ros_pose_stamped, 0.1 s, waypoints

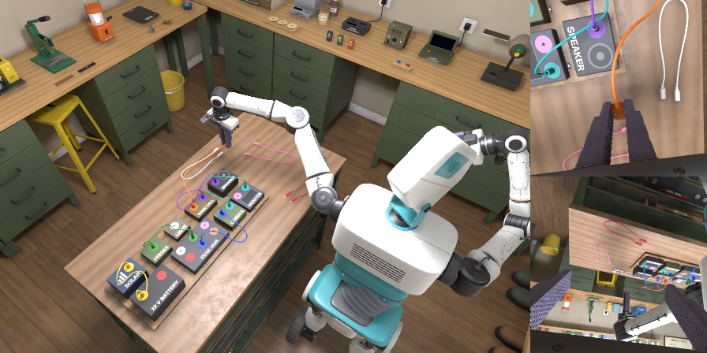R 382 21 381, -15 77 -61, -98 -19 0, 128. L 136 759 198, 5 0 -100, 4 100 1, 16. Base. Camera -679 -2 1325, 52 36 -77, 58 -82 1
right_pose: {position: {x: 0.3817, y: 0.0210, z: 0.3808}, orientation: {x: -0.693, y: 0.572, z: 0.338, w: 0.280}}
right_gripper: {position: 0.1280}
left_pose: {position: {x: 0.1363, y: 0.7594, z: 0.1980}, orientation: {x: 0.019, y: 0.999, z: 0.002, w: 0.026}}
left_gripper: {position: 0.0158}
base: {forward: 0.0000, left: 0.0000, turn_left: 0.000}

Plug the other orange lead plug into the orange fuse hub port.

right_pose: {position: {x: 0.3816, y: 0.0207, z: 0.3808}, orientation: {x: -0.689, y: 0.575, z: 0.342, w: 0.279}}
left_pose: {position: {x: 0.0898, y: 0.7320, z: 0.2614}, orientation: {x: 0.011, y: 0.998, z: 0.001, w: -0.055}}
left_gripper: {position: 0.0002}
base: {forward: 0.0001, left: 0.0000, turn_left: 0.000}
